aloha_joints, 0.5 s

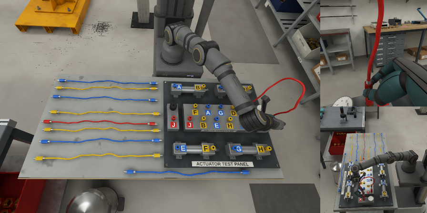R joints -24 63 -4 35 62 76 -30, 516 388 918, -60 42 -68, 56 83 2, 2, tips 13 28 104, 13 49 105, 5 38 53. Torso joints 429. Base. Camera 755 -112 1482, -44 5 -89, 0 100 5
[-0.418, 1.095, -0.070, 0.603, 1.087, 1.325, -0.519, 0.03, 0.013, 0.028, 0.104, 0.013, 0.049, 0.105, 0.005, 0.038, 0.053, 0.429, 0.000, 0.000, 0.000]

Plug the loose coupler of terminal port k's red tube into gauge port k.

[-0.419, 1.089, -0.070, 0.612, 1.086, 1.320, -0.522, 0.00, 0.016, 0.053, 0.092, 0.018, 0.025, 0.093, 0.005, 0.037, 0.053, 0.429, 0.000, 0.000, 0.000]
